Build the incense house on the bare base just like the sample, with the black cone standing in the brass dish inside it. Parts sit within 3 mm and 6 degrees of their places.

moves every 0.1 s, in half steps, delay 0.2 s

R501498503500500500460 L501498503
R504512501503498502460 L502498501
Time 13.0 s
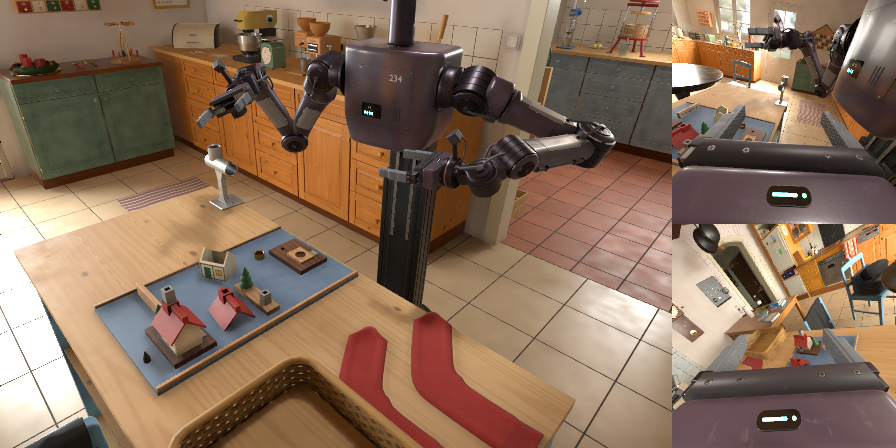C530 R429578524485513402411542519110e466626630 L536598500419507558558494581110e655590510

R509532497508496503460 L506500499
R517558492516492505460 L509500497
R525584487522488510461 L512498496
R529600485527486510500 L513498494
R530606484528488511500 L517500492
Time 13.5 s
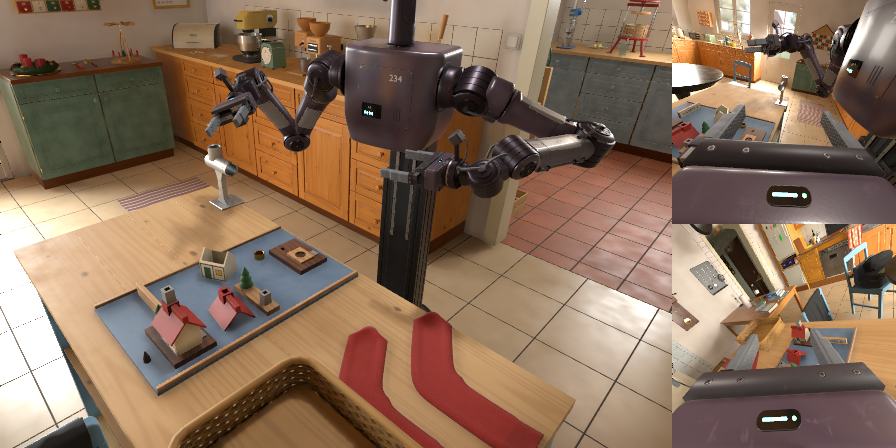C530 R431588522488521403409537519068e468626632 L537598499419507558558493581110e656590510

R530608484528488511500 L520500491
R529610485528488511500e498496506 L522498488
R528608487530488512500e496498499 L523498486
R528608487530490512500e491498496 L522498488
R528606487530492512500e488498492 L522500488
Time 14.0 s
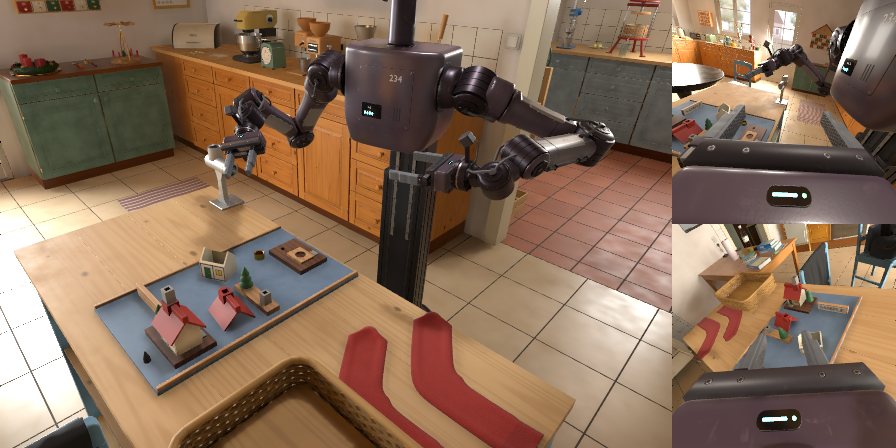C530 R439618517496545411404522515050e470625636 L542598496419507558558493581110e656590512

R528608487530492512500e489502488 L520500491
R525604487527492513500e490506482 L516498494
R524602489527494513500e493510478 L512498493
R520584491524496511500e495510478 L509500497
R516560494516498508500e499508480 L508500498
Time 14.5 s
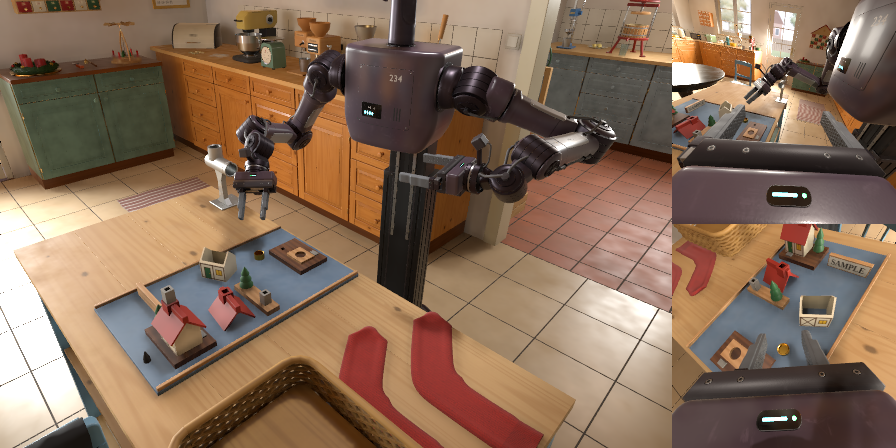C530 R446648513496568427401506511050e468625633 L547598493419507558558493581110e657588513

R510532499509498504500e500506488
R503512502
hold
hold
hold
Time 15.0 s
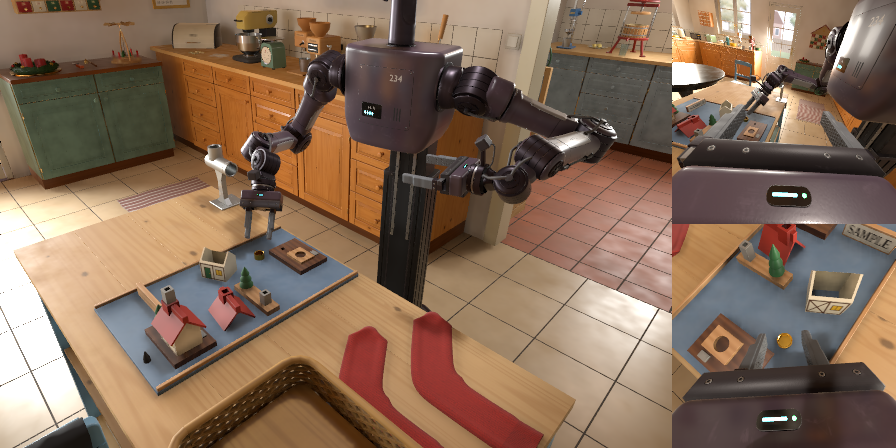C530 R449660511494576435400500510050e467627629 L548598492419507558558494581110e657588513

hold
R501496503
hold
L501496506
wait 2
R499500502500500500488
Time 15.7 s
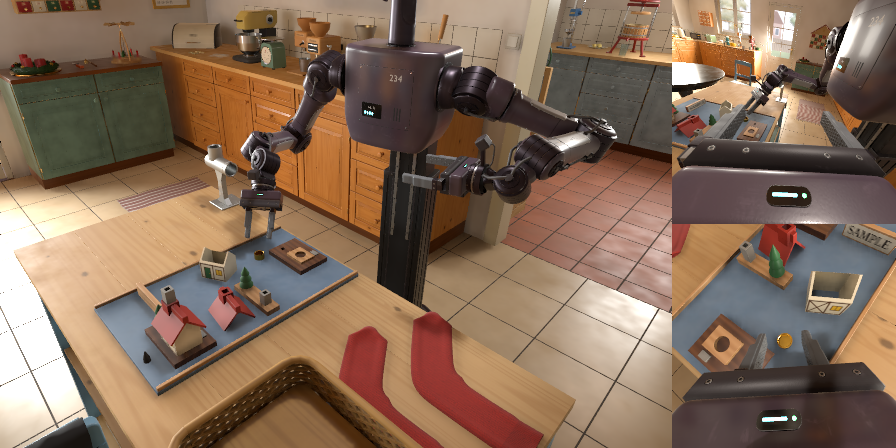C530 R449659511494575435400500510050e467627629 L548598492419507558558493581110e657588513

R501512498
R501526496
R501538491499502502500
R500544488
R500536493
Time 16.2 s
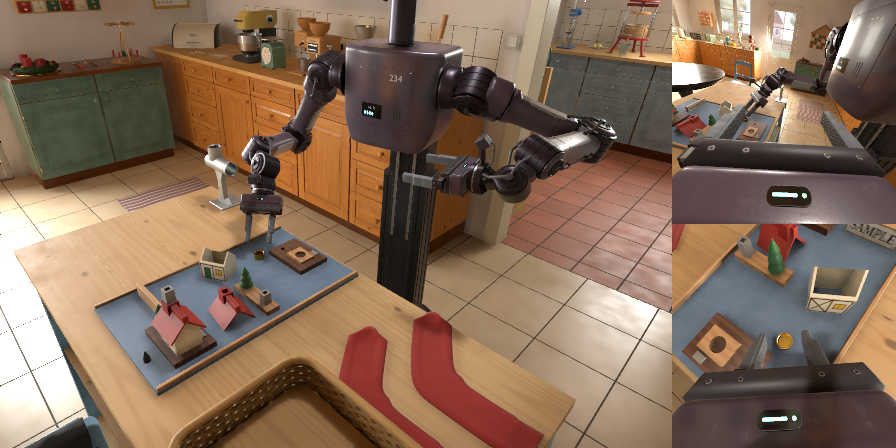C530 R449663510494576435400500510047e468627629 L548598492419507558558493581110e657588513

R499524497
R500512500
hold
hold
R501498503500500500483
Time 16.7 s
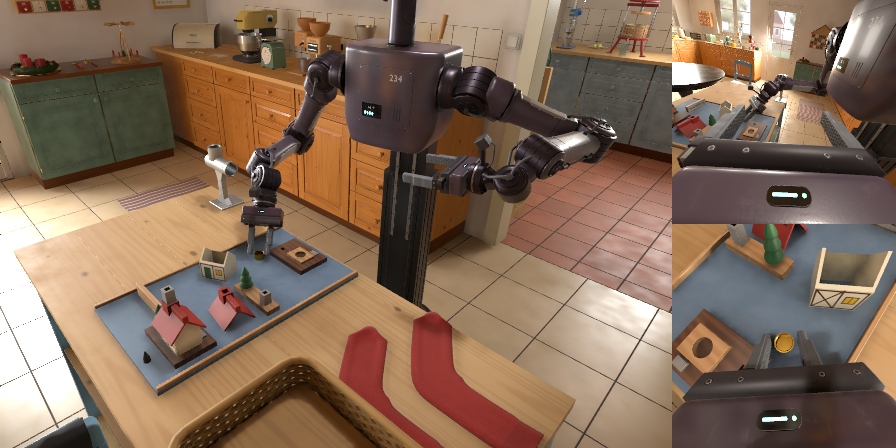C530 R449671508493575435401500510038e470628629 L548598492419507558558493581110e657588513

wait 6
R499500502500500500492
hold
hold
L499500502
hold
hold
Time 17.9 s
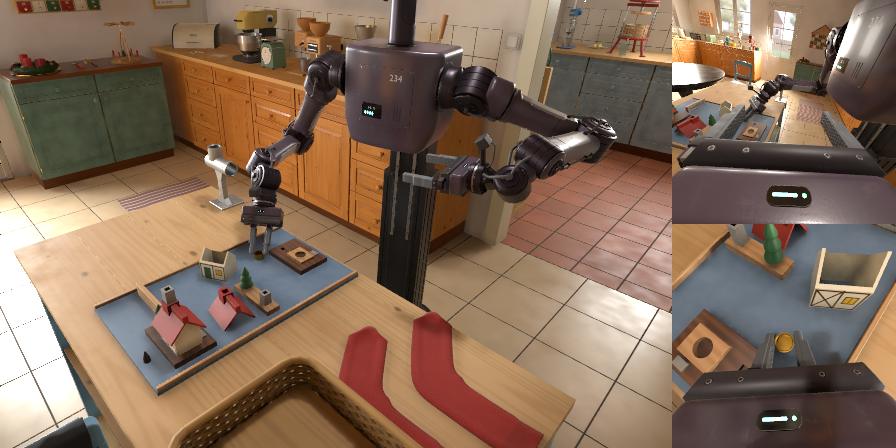C530 R449671508493575435401500510027e470628629 L548598492419507558558493581110e657588513

L501498503
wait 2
R501486503
R506468502e498504489
R523452498506500499500e495510475
R545450496511500498500e492514457
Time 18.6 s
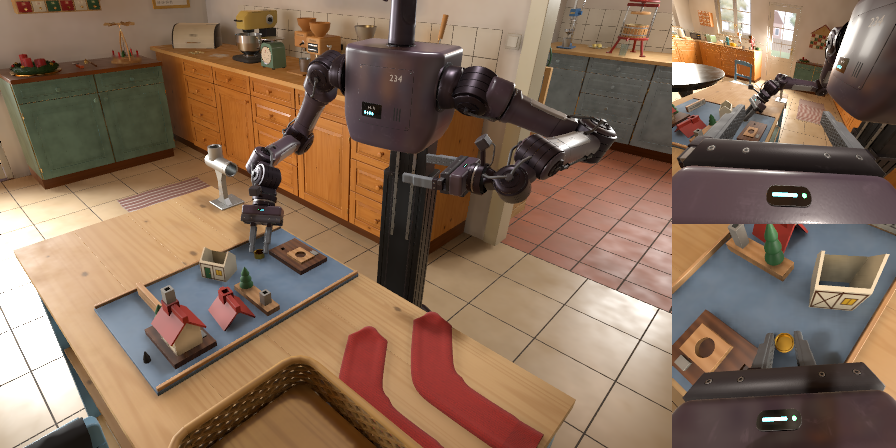C530 R449669508493576435401499510027e469628629 L548598492419507558558493581110e657588513

R569468493517500499500e497522438
R586488489521500497500e511530421
R590504489521500497500e525530414
R584512492520500499500e521522416
R564514494516500498500e499510432
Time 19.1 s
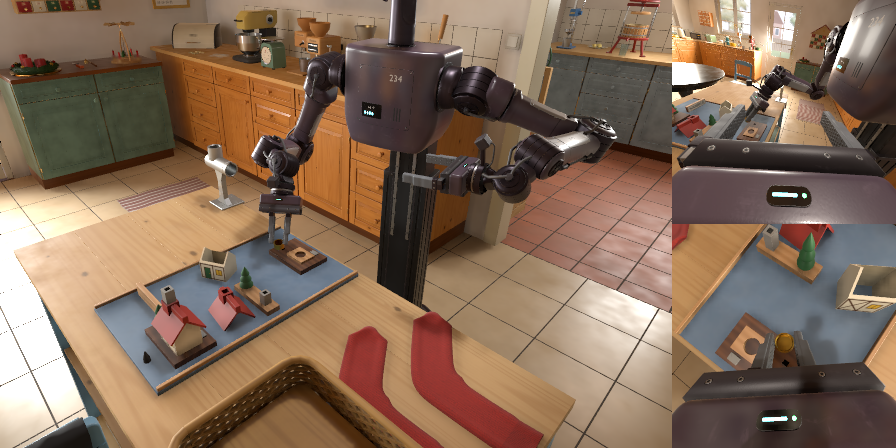C530 R466661506494584446401500511027e470633617 L548598492419507558558493581110e657588513

R541512496510498499500e471494453
Re471492474
R502502504501500498500
hold
hold
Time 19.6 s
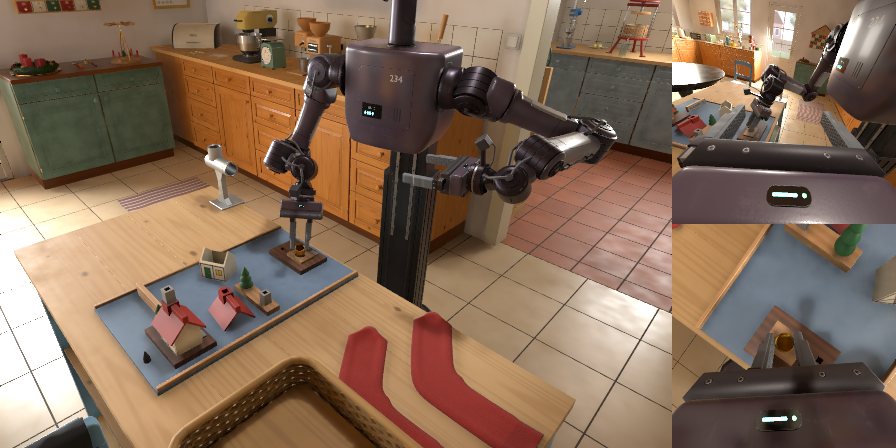C530 R478664505495589455401499510027e468634603 L548598492419507558558493581110e657588513

hold
R502502501e490494501
R503504502e482490505
R501504503e480490506
R499504502e481492504
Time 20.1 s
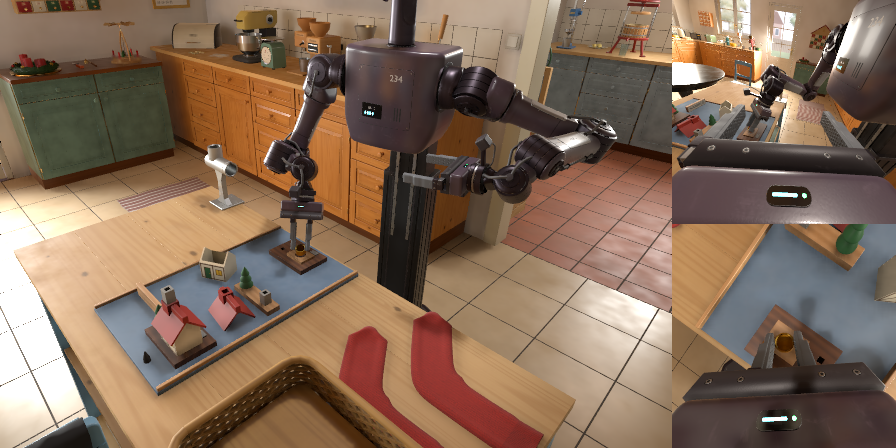C530 R478664505495589455401500510027e467634603 L549598492419507558558493581110e657588513

R500502500e489496498
R499500497498500499500e494496501
R501500498490500501500e483486541
R501502503480500501500
R501502506475498503500
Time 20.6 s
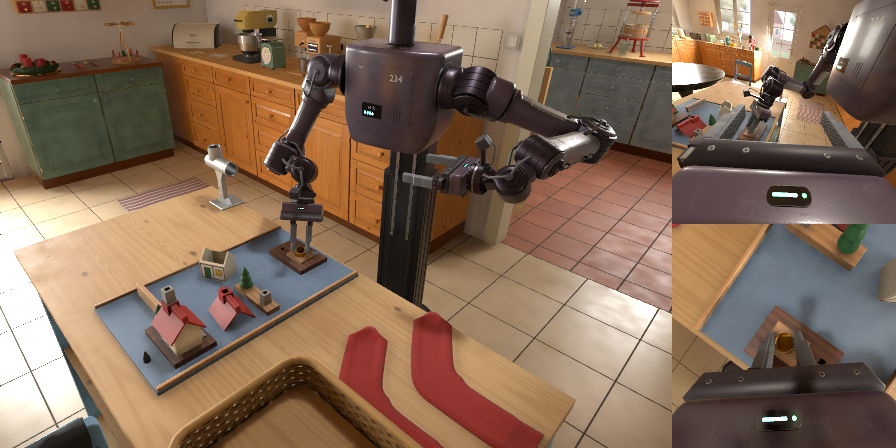C530 R478665504495588454401500511027e463632604 L548598492419507558558493581110e657588513

R501504506475498503500
R499504504477500502500
R499502504483500501500
R498504506490500501500
R498506506
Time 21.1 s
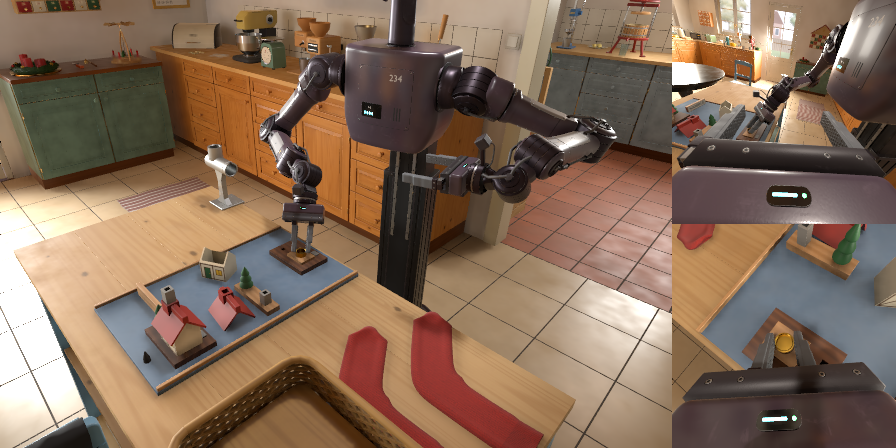C530 R478666504493577437401500510027e451620622 L548598492419507558558493581110e657588513

R499508504
R501502503
hold
hold
R501502503500500500513
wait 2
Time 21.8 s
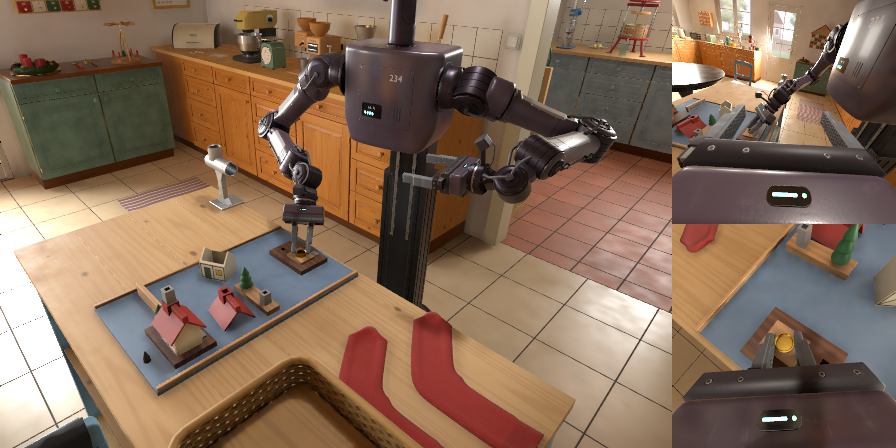C530 R478667505493575434401500510027e449618624 L548598492419507558558493581110e657588513

hold
R499498502
hold
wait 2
R490488493500504500516
R476478482500510500500
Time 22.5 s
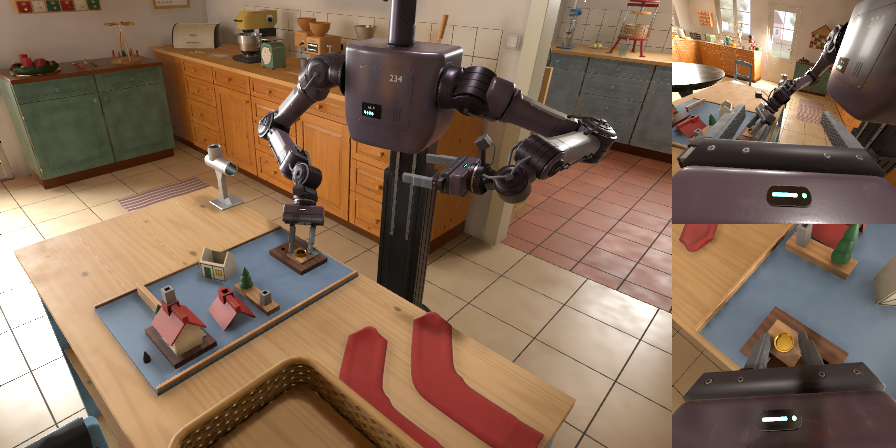C530 R478667505493575435401500510040e449618624 L548598492419507558558493581110e657588513

R457476460500518500500e517530466
R440476442500526500500e528540446
R432478432500530500500e525538433
R429482430500532500500e520532425
R429486433500532500500e515522422
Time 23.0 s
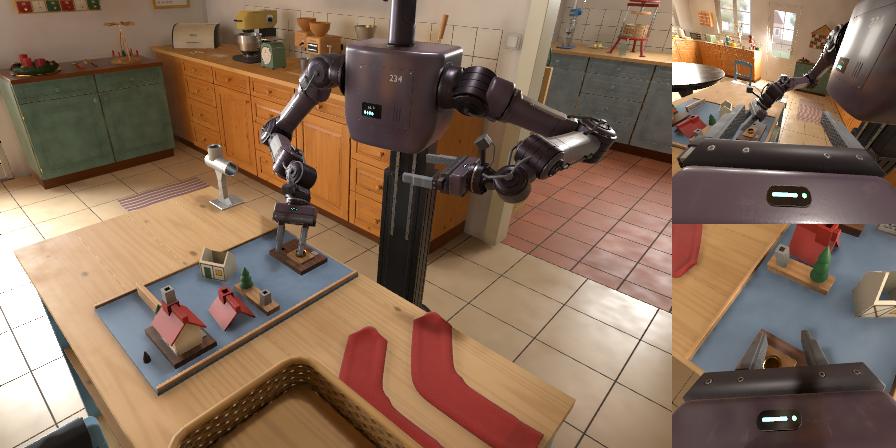C530 R469663496485575436403500523055e453623617 L548598492419507558558493581110e657588513

R434486436500528500500e506510425
R450488453499522502500e500502441
R466492471499516502500e497500460
R484496487e497498479
hold
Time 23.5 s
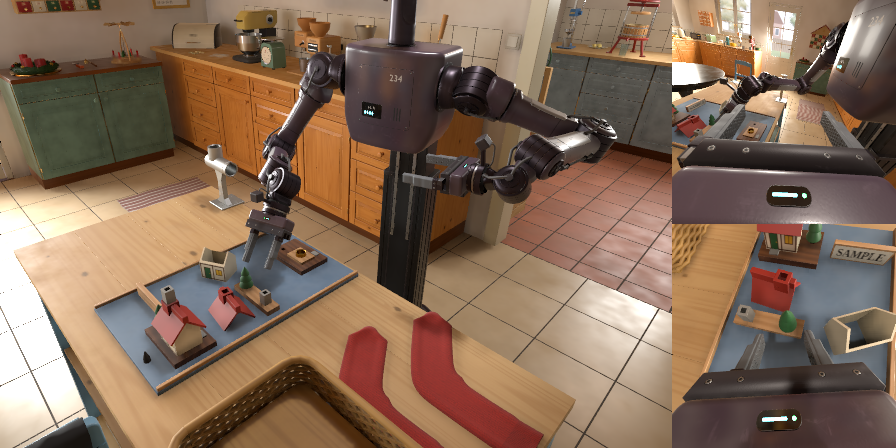C530 R452659478468576443412500548056e456628598 L548598492419507558558493581110e657588513

hold
hold
R494510494500500500490
R488524485
R484532480
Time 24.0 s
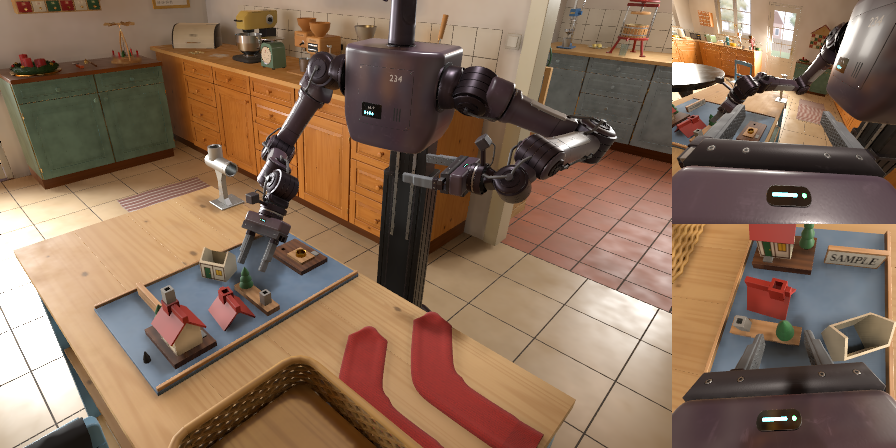C530 R450659476466575444414500551056e455628596 L548598492419507558558493581110e657588513

R483536479498500499500
R490530486
R496522495
hold
R499502502
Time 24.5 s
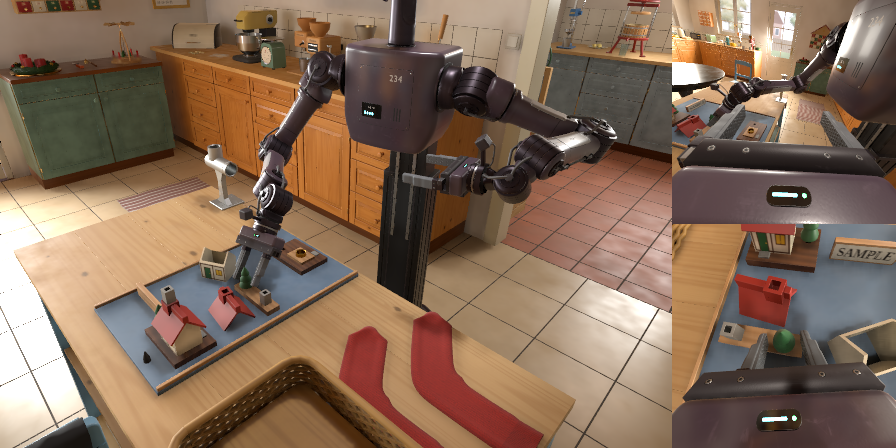C530 R446667471466575444414500552046e454626592 L548598492419507558558493581110e657588513

hold
hold
R501498503500500500478
hold
hold
hold
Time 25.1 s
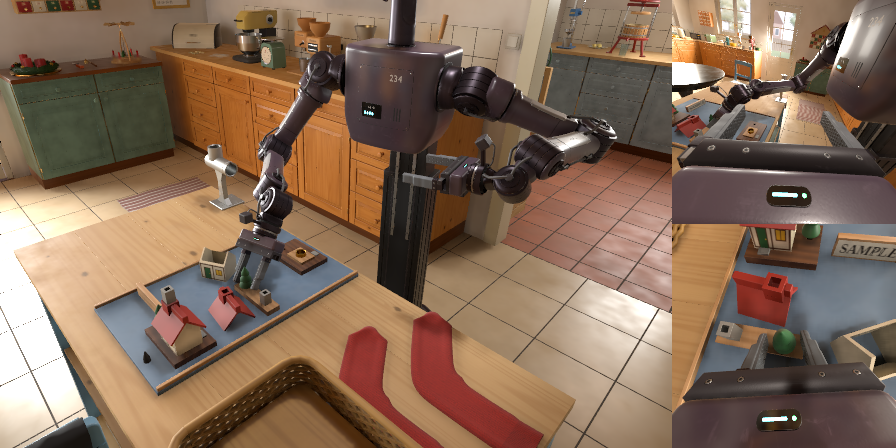C530 R446669471466575444414500551046e453626592 L548598492419507558558493581110e657588513

hold
hold
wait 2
R498480503
R500464507
R510466528501500496500
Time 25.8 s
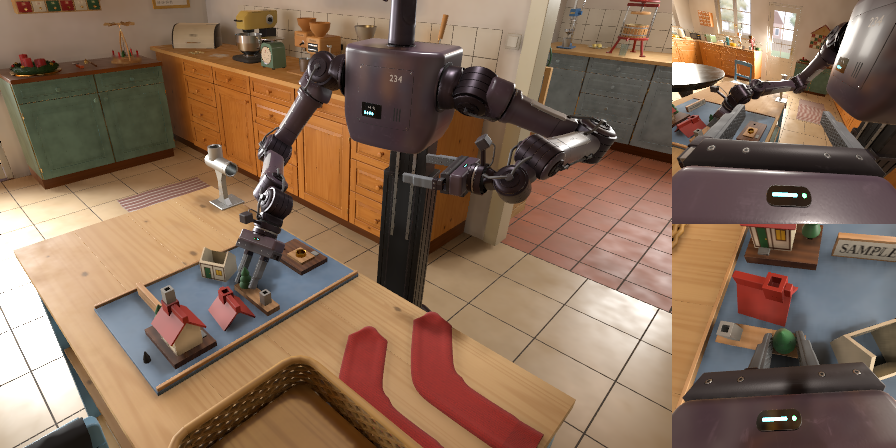C530 R446669471466575444414500551032e453626592 L548598492419507558558493581110e657588513

R522474555500500493500
R531482580499500490500e529520569
R537490598500500488500e538518584
R540496604500500488500e540510593
R538500606499502487500e538500596
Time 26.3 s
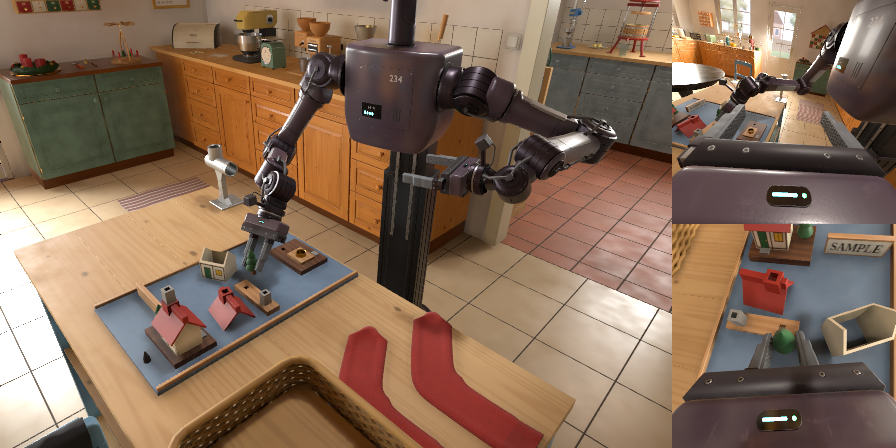C530 R450661481470577443414504551032e457629601 L548598492419507558558493581110e657588513

R538506603499502487500e532488597
R538510596500500488500e521474592
R530516572501500491500
R518518545500500493500
R509514523
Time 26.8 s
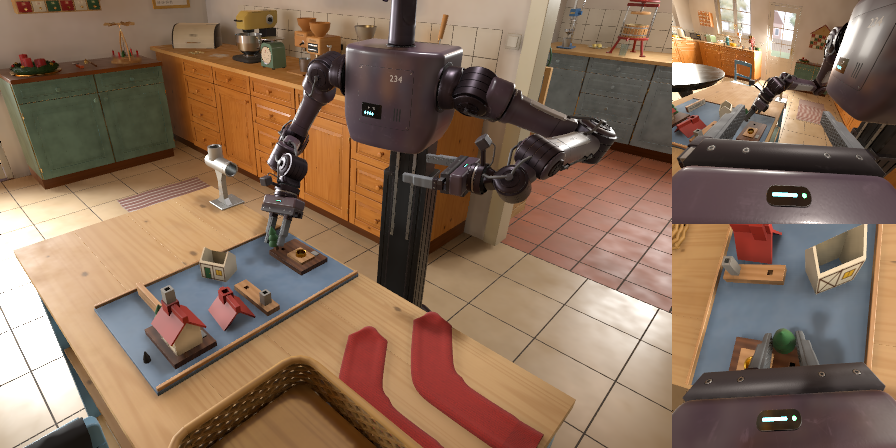C530 R461662509479579443416514552032e466627628 L548598492419507558558493581110e657588513

hold
R501500503
hold
hold
R501504503502498501500
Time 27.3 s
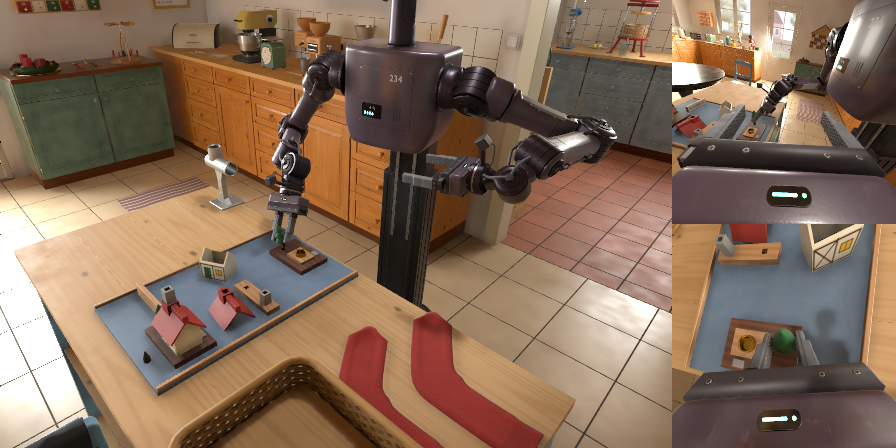C530 R464665515481580443416517552032e465623635 L548598492419507558558493581110e657588513

R501508503
R501508503
R501506503
R498502503
R494500501499500502500
R498500499499500509500
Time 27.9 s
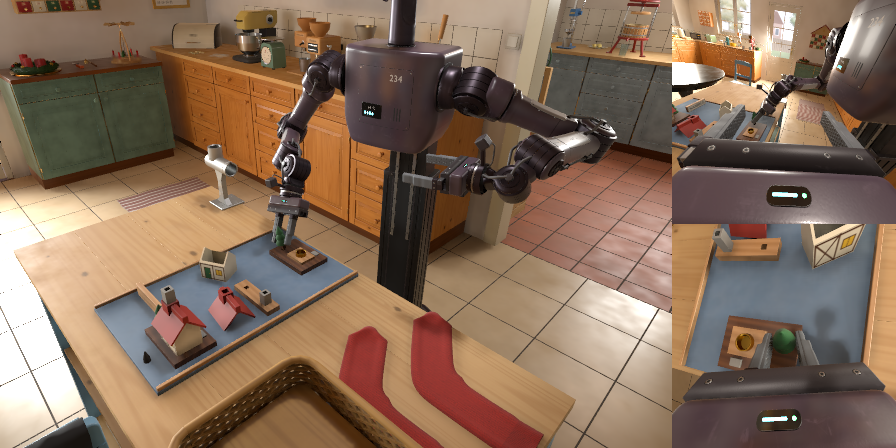C530 R464666515481580444415516551032e464622635 L548598492419507558558493581110e657588513

R503500499500500519500
R503500502500500522500
R502502504501500520500
R502506504500500514500
R501508506500502512500
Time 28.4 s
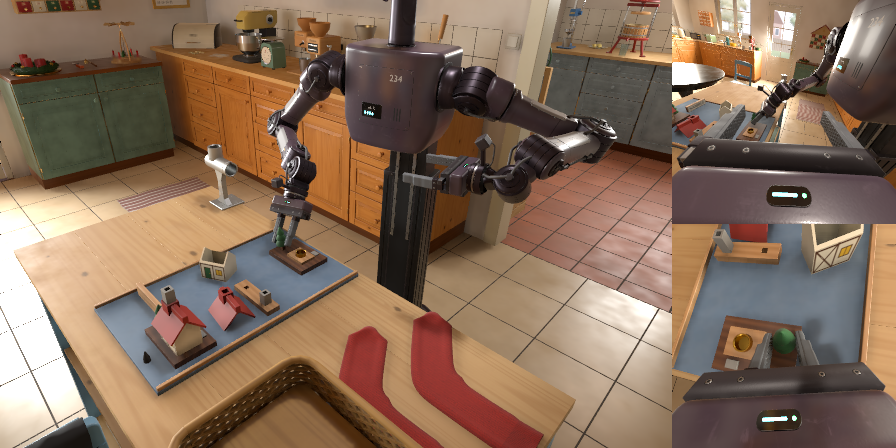C530 R464667515473578444414507551032e454617633 L548598492419507558558493581110e657588513

R501508503
R501506503
hold
hold
hold
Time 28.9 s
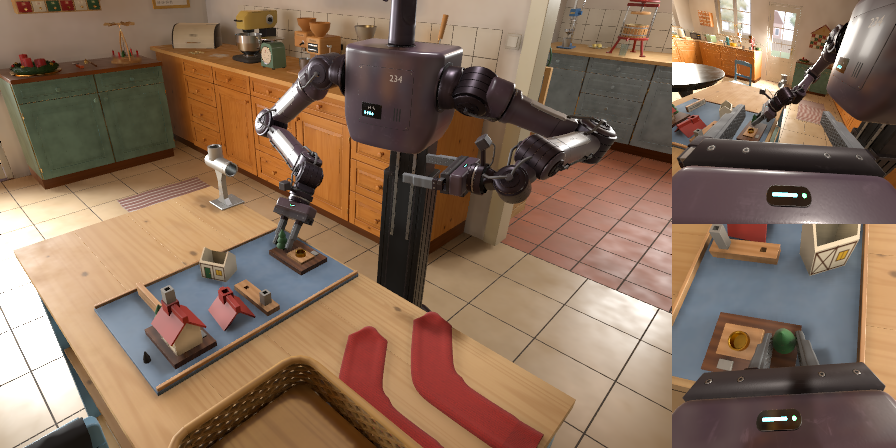C530 R464668515465575444414499551032e447615626 L548598492419507558558493581110e657588513

R501500503500500500512
hold
hold
hold
hold
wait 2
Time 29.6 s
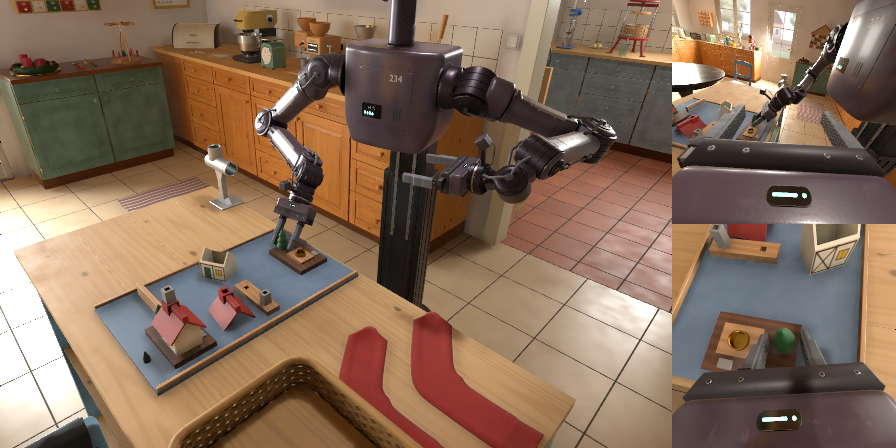C530 R464669515466575444414499551044e447615626 L548598492419507558558493581110e657588513

hold
R498482499
R495464490
R485452469
R472446448498502499500
R461448434498504499500e586578467
R454454427500504500500e587578440
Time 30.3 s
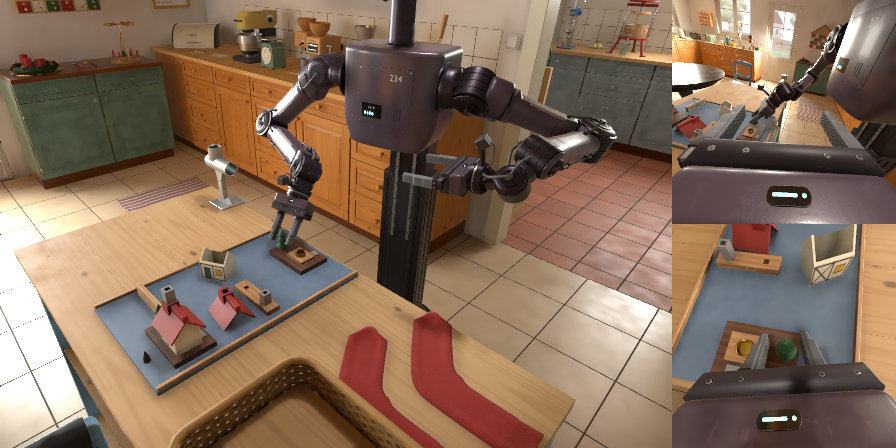C530 R463662512465575444414499551044e449616626 L548598492419507558558494581110e657588513

R453458422
R451460421500504500500
R451464421
R451466418497502501500
R452468419497504501500
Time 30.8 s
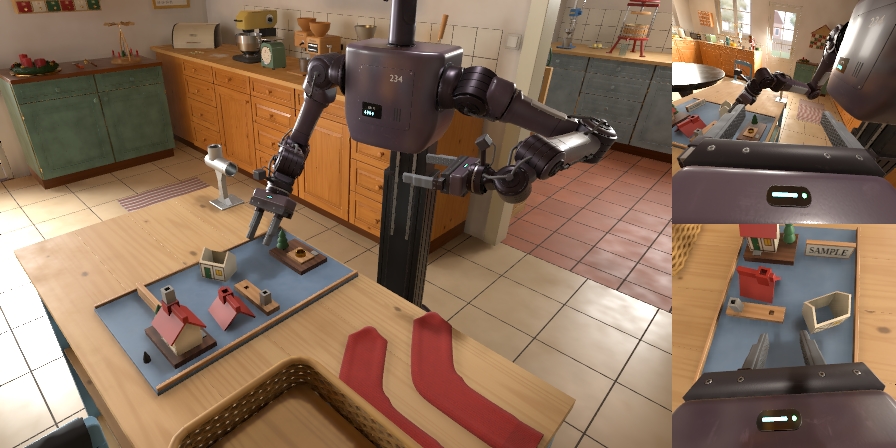C530 R450650491464576445416499554044e468634608 L549598492419507558558493581110e657588513

R452468419
R451470418497504501500
R451472418497504501500e488470411
R451472418
R451472418497504501500
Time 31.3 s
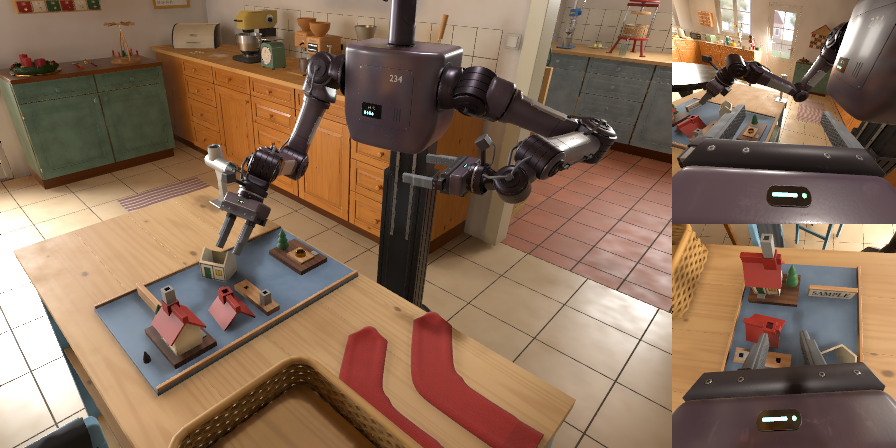C530 R437642467462575446418500557044e467632582 L548598492419507558558493581110e657588513

R449474417
R449474417499504502500
R451476421
R454478427497504501500
R464482446
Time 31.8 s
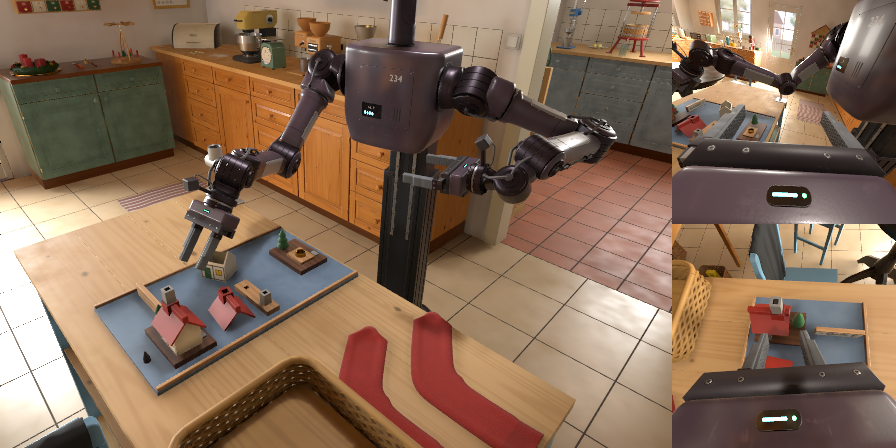C530 R424635443461575447420500559044e462618558 L548598492419507558558493581110e657588513

R474486466
R484494487
hold
hold
R499498504
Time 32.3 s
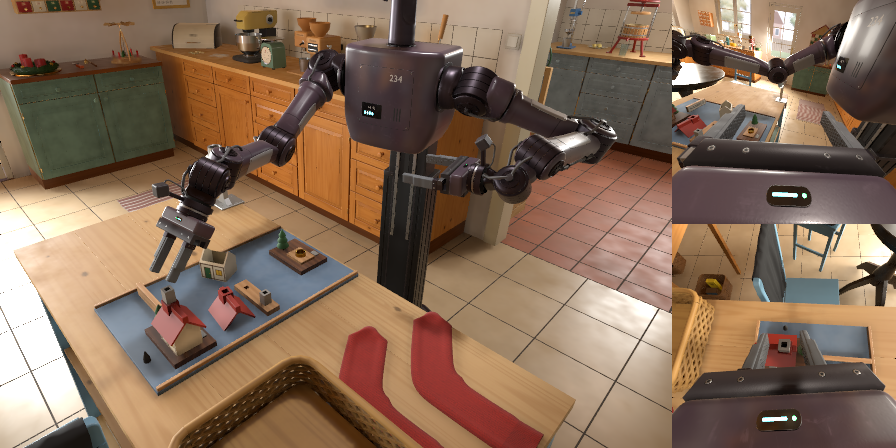C530 R415632429460575447421500561044e461604546 L548598492419507558558493581110e657588513

hold
hold
R497498505
R496498507 B500500501
R495498508500502500500e505502496 B501500502
R495498511e504502498 B501500503
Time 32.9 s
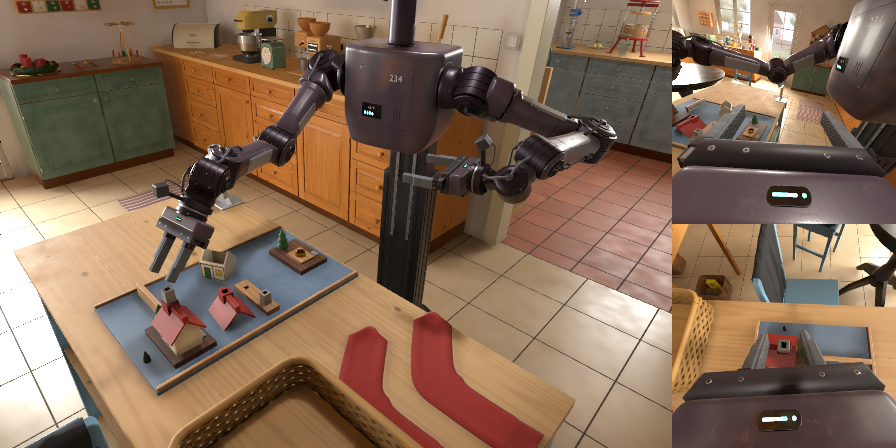C530 R415632430459574447421500561044e461605546 L548598492419507558558493581110e657588513

R492498512500502500500e499500502 B501500505
R486498517 B501501506
R486498522500502500500 B502501507
R486498522500504500500 B502501507
R483500522500504500500 B502500508
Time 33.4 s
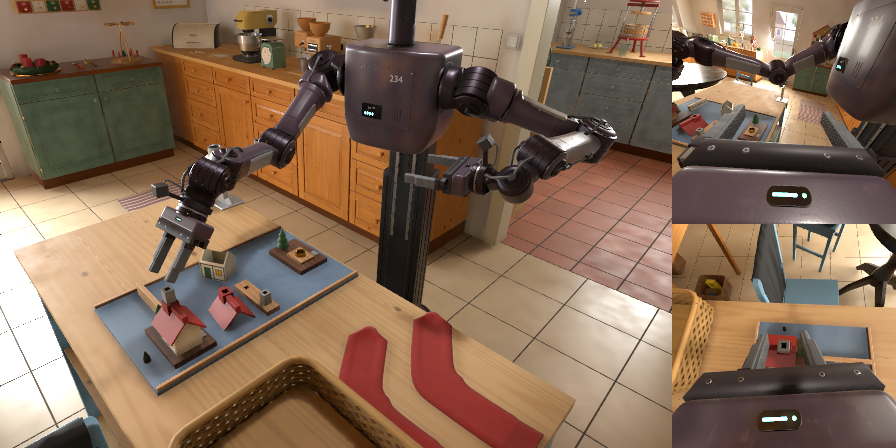C530 R415632429459574447421500561044e461606545 L550598491418507557557493582110e658588514

R481500526500504500500 B502501510
R478498531500504500500 B503501511
R477498532500506500500 B503501512
R477498532498506499500 B503501512
R474500536498506499500 B503501513
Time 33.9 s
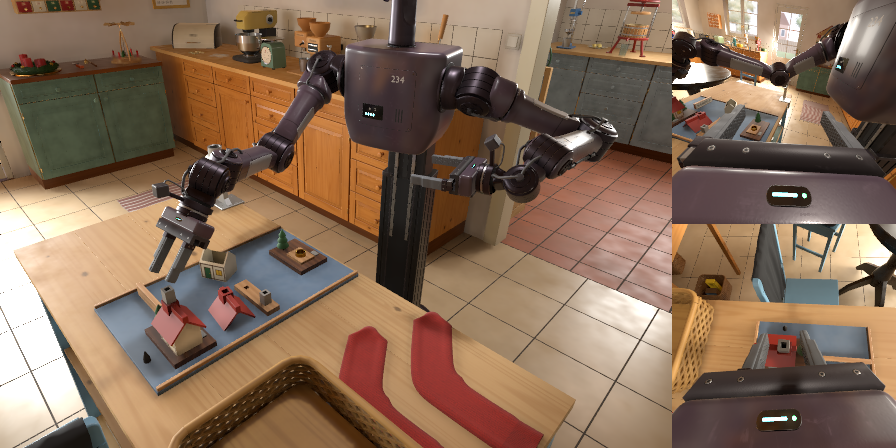C530 R415632430459574447421500561044e460609545 L552598490416507554554493584110e660588517

R471498538500506500500 B504501514
R469498540500506500500 B504501516
R468500541500506500500 B504501517
R467500543500506500500 B504501517
R465498546500506500500e496516521 B504502518
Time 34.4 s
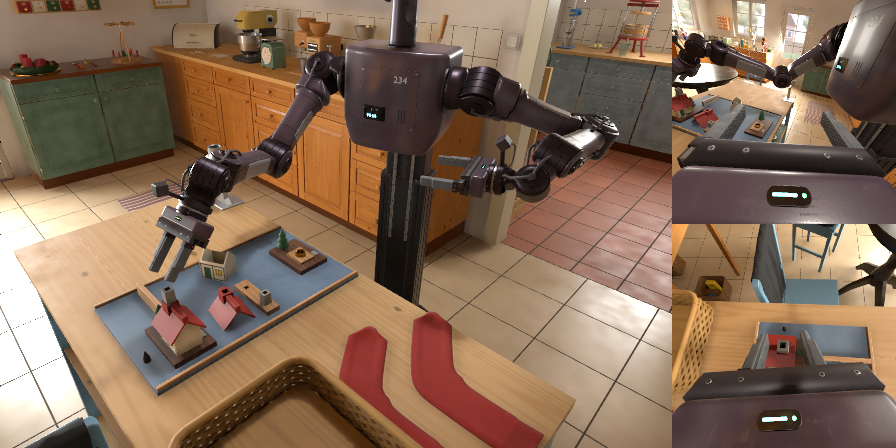C530 R415631430459574447421501561044e458613544 L557598488414507550549493587110e663588521

R464498548500508500500e497516522 B505502519
R464498548500508500500 B505502519
R460500550500508500500 B505501520
R459502552500508500500 B505501521
R458498554500508500500 B505502521
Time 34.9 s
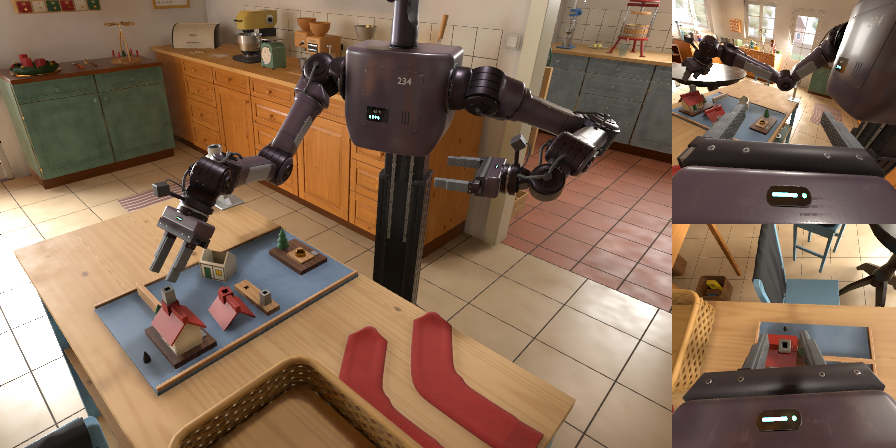C530 R416631429459574446421501561044e459618543 L563598486410507543543493590110e666588526

R458498554500508500500 B505502521
R459498557500510500500 B506502522
R456498557500510500500 B506502523
R456500557500510500500 B506502523
R455500559500510500500 B506502524
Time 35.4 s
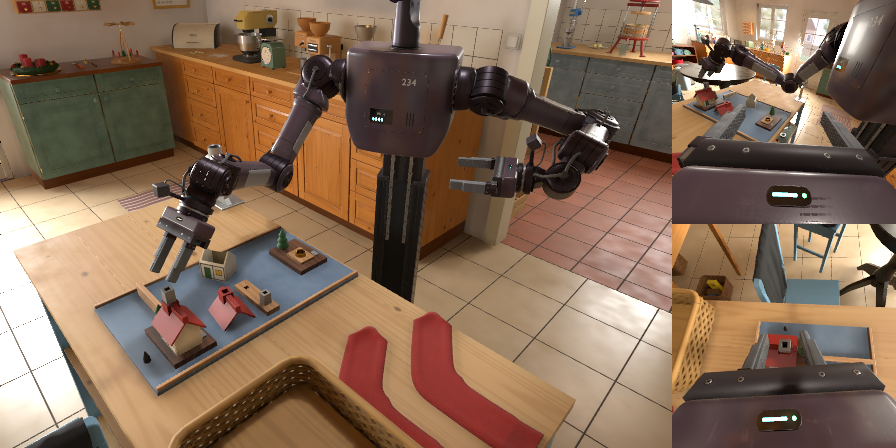C530 R416631429460574446421501561044e459623541 L570598484407507536536494593110e670588533

R454498560500508500500 B506502524
R455498559501508498500 B505502524
R454500560501510498500e505514525 B506502524
R454500560502510501500e504514527 B506502525
R452500559502510501500 B506502525
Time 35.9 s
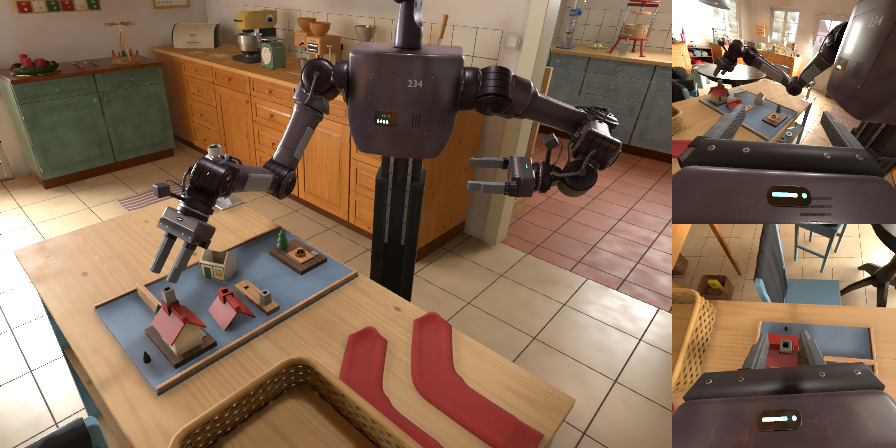C530 R416631429460574446420501560044e461627538 L578598483404507527527493596110e673588540

R452498559500510500500 B506502525
R454498560500510500500 B506502524
R452500562500510500500 B506502524
R451500561500510500500 B506502525
R452498559500510500500 B506502525
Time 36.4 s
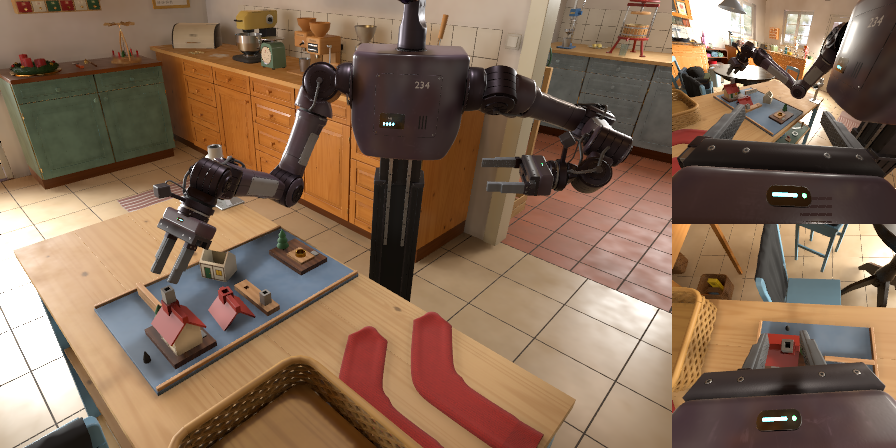C530 R417631428460574446420500560044e466631533 L586598482402507518518493598110e676588548

R455498559500510500500 B506502524
R455500559500510500500 B506502524
R455500559500510500500 B506502524
R455498559500510500500 B506502523
R454498556500510500500 B506501523
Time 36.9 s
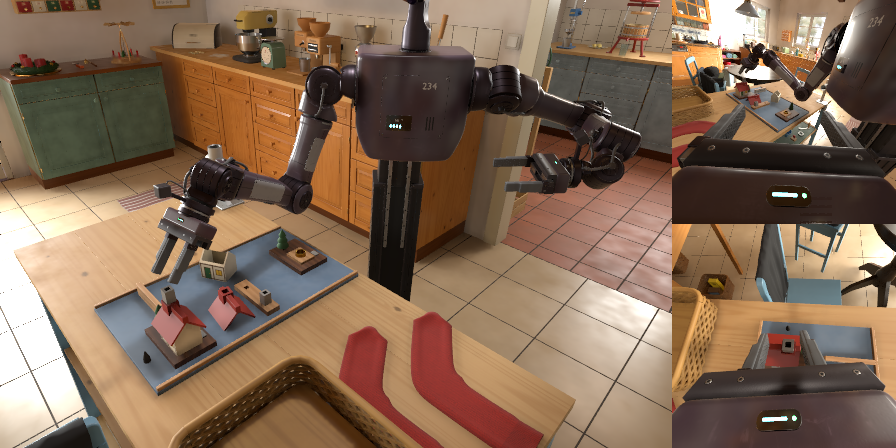C530 R417632428460574446420501560044e473634528 L595598483401507509508493599110e678588557

R455498554500510500500 B505501523
R457500555500508500500 B505502522
R458500554500508500500 B505502521
R459498552502508501500 B506502521
R460498550502508501500 B505502521
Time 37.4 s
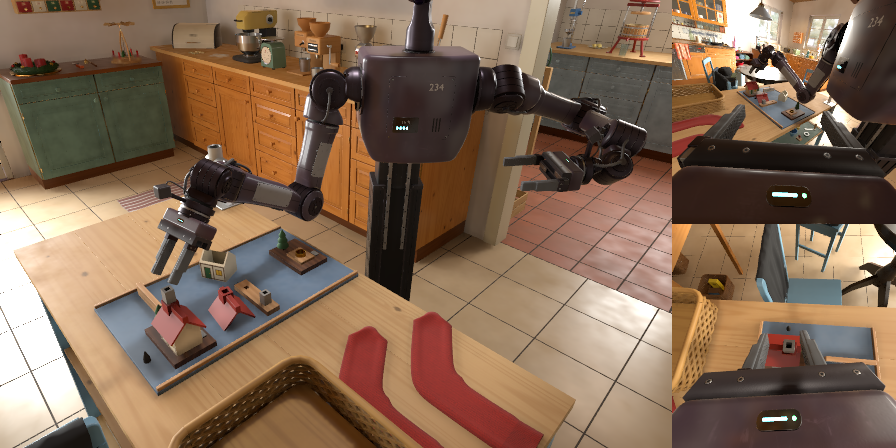C530 R417632428461574446420501560044e481636522 L602598484400507500499493600110e679588565

R460498548500508500500 B505502520
R462500547500508500500 B505501519
R463500545500508500500 B505501518
R464500544500508500500 B504501518
R466498542500508500500 B504502517
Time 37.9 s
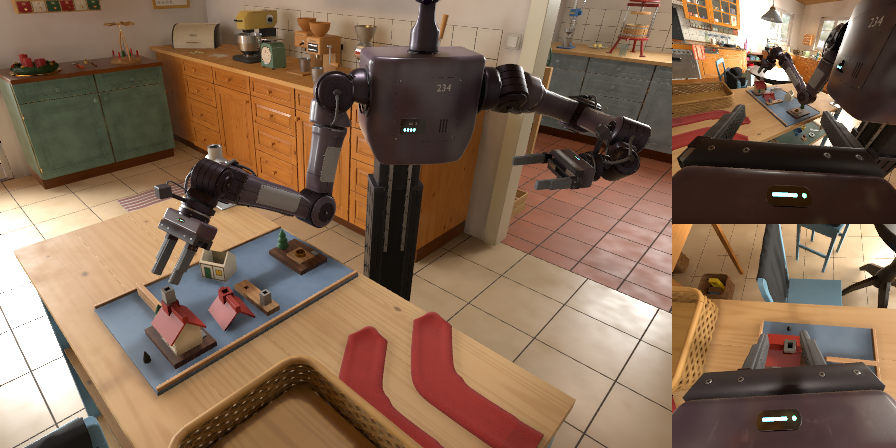C530 R418631428460574446419500559044e488637514 L610598485401507492492493599110e679588572

R468498541500506500500 B504501516
R471498538500506500500 B504501515
R473500535500506500500 B504501515
R473500535500506500500 B503501514
R475498531500506500500 B503501513
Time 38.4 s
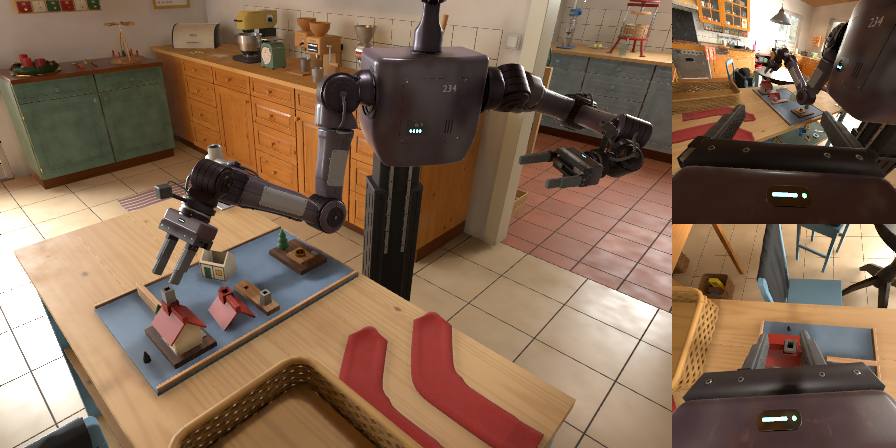C530 R418631427460574446420500559044e495637507 L615598487401507486485493599110e679588578

R476498530 B503501511
R478500526500504500500 B503501510
R481500521500504500500 B502501509
R481500521500504500500 B502501509
R484498521 B502501508
